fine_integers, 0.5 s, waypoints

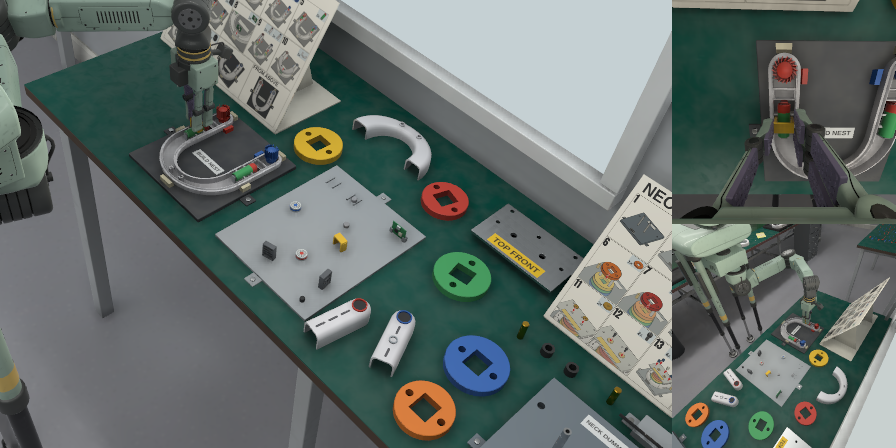R 649 140 56, 0 0 -100, 7 -100 0, 24. Base. Camera -10 -937 1093, 49 48 -73, 77 -63 10
64857,13986,5629,31357,1045,45,2424,0,0,0

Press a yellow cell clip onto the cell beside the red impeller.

64740,13936,2896,31353,1049,48,1441,6,-13,-6
